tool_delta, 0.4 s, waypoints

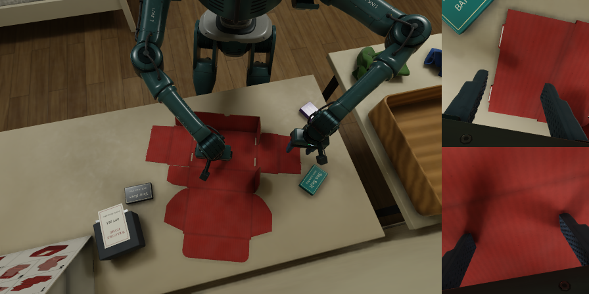R -11 879 327, 2 97 22, -100 0 8, 95. L 287 843 337, -7 100 0, -99 -7 8, 60. Base. Camera 896, 1 92 38, 100 -1 0

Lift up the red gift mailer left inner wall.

R501501515500499500501 L498493541500500500500 B500500500
